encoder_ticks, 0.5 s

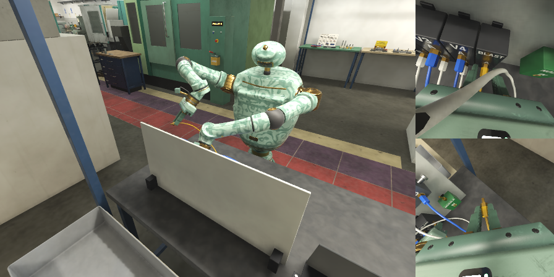R joints 133 40 -118 114 -140 103 -107, 548 -257 242, 53 -37 -77, -57 -82 0, 15. L joints 98 -8 -108 52 -139 70 -125, 686 -50 92, 65 1 -76, 0 -100 -1, 31. Torso joints 306. Base. Camera 1186 427 701, -68 -52 -52, -60 80 -1
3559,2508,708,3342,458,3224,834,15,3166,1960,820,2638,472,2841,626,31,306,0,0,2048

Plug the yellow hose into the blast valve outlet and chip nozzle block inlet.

3424,2470,709,3318,384,3079,871,0,3291,2053,809,2983,409,3042,799,31,306,0,0,2048
